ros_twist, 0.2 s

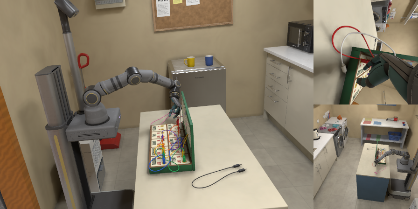R 514 32 75, -57 -42 -71, 59 -80 0, 16, tips 13 19 105, 13 60 105, 5 37 62. Base. Camera 452 -1464 756, -2 93 -37, 100 -2 -9

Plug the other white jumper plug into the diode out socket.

twist: {linear: {x: -0.014, y: 0.003, z: -0.164}, angular: {x: 0.00, y: 0.00, z: 0.06}}
gripper: {position: 0.016}
thumb: {thumb_x: 0.000, thumb_y: 0.000, thumb_z: 0.000}
index: {index_x: 0.000, index_y: 0.000, index_z: 0.000}
middle: {middle_x: 0.000, middle_y: 0.000, middle_z: 0.000}
cmd_vel: {linear: {x: 0.000, y: 0.000}, angular: {z: 0.00}}
